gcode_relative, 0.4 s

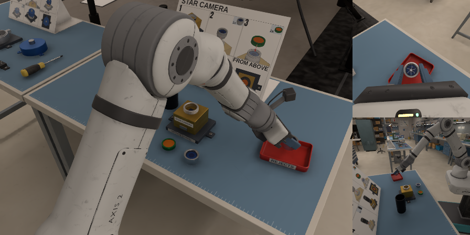R 704 140 923, 68 -22 -69, -32 -95 0, 41. Camera 155 -208 1499, 38 67 -64, 85 -52 -4

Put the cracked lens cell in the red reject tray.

G91 G1 X0.5 Y-0.3 Z-20.4 A0.0 B0.0 C0.0 S29.7
